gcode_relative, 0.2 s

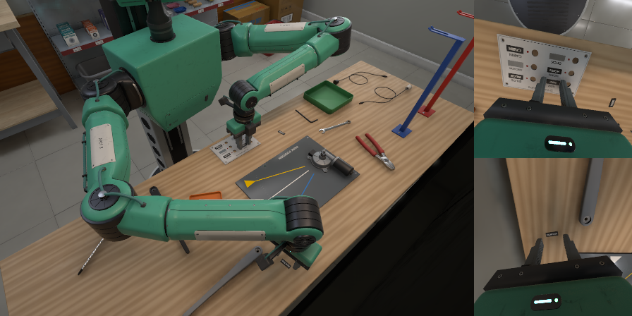R 726 -186 34, 0 1 -100, -100 -4 0, 42. L 369 40 17, 0 0 -100, 16 99 0, 28. Base. Camera 798 -430 694, -45 46 -77, 72 69 -2

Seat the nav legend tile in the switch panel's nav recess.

T2 G91 G1 X0.0 Y0.4 Z-0.4 A0.0 B0.0 C0.0 S42.0
